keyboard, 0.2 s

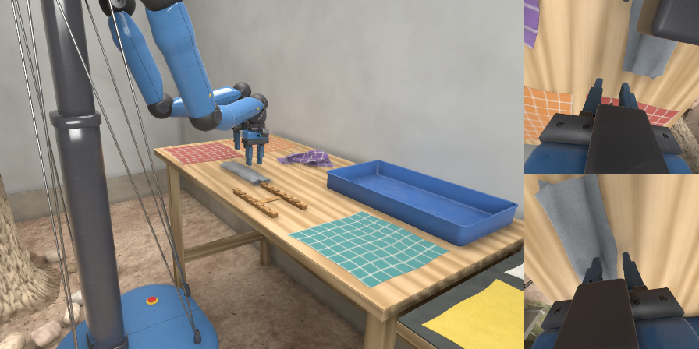R -24 436 1426, -4 100 -3, 83 5 55, 38. L -79 407 1547, -1 100 0, -84 -1 -54, 32. Base. Camera 478, 0 32 95, 100 -1 0

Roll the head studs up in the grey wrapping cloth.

R> d1 w3 i1 l1 x8
